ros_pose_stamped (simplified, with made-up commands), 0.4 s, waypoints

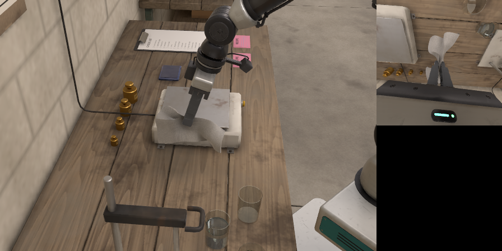R 470 217 1072, 21 18 -96, -64 76 0, 7. Camera -204 774 1716, 61 -51 -60, -64 -77 0
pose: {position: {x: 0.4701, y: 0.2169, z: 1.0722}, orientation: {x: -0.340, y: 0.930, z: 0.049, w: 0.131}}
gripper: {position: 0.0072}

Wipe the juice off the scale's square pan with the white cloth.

pose: {position: {x: 0.4782, y: 0.3327, z: 1.0629}, orientation: {x: -0.343, y: 0.927, z: 0.052, w: 0.144}}
gripper: {position: 0.0049}
